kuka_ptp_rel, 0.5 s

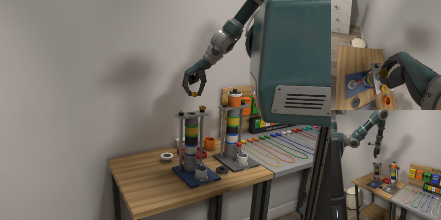R joints 18 141 -64 136 -137 -1 -111, 286 -413 369, -1 0 -100, 100 -3 -1, 20, tips 15 26 124, 24 62 126, 6 60 125, -10 43 56, -22 42 51. Torso joints 856. Base. Camera 169 578 595, 22 -93 -29, -97 -23 -1

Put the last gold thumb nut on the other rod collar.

PTP_REL {A1 -3.50, A2 -12.51, A3 6.16, A4 -4.82, A5 -0.71, A6 7.35, A7 -1.79}
GRIP(5.1)
